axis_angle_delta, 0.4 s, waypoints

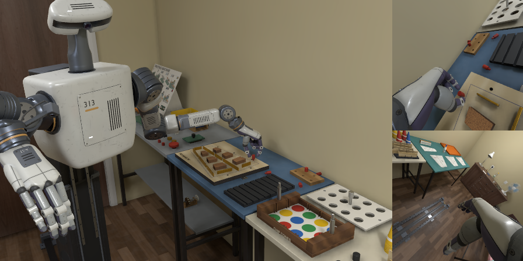R 444 -369 369, 0 0 -100, 100 0 0, 96, tips 15 -12 123, 21 106 124, 4 106 125, -13 107 122, -28 104 102. L 207 705 50, 7 -1 -100, -77 -63 -5, 12, tips 15 -28 125, 15 -66 125, 6 -44 74, -10 -40 66, -22 -39 59. Base. Camera 1075 -665 751, -62 71 -34, 76 65 -5

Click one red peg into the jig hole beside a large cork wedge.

right position: 0.0 0.0 0.0
left position: 0.0 0.0 0.0; rotation: 0.79 0.62 0.00 2.9; thumb: 0.0 0.0 0.0; index: 0.0 0.0 0.0; middle: 0.0 0.0 0.0; ring: 0.0 0.0 0.0; little: 0.0 0.0 0.0
base: 0.0 0.0 0.0
